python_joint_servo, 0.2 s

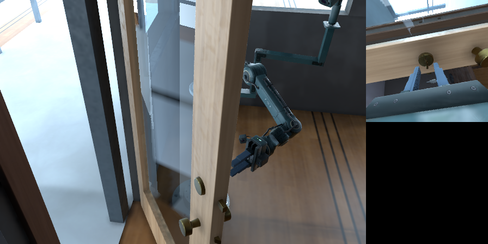R joints -34 67 50 77 -4 -66, 691 139 1067, 74 -67 -5, -7 -1 -100, 34. Camera 1438 91 1819, -78 -11 -62, -15 99 0
arm.servo_j([-0.594, 1.177, 0.874, 1.339, -0.066, -1.160])
arm.gripper.move(0.034)

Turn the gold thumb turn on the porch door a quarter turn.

arm.servo_j([-0.589, 1.253, 0.728, 1.352, -0.085, -1.180])
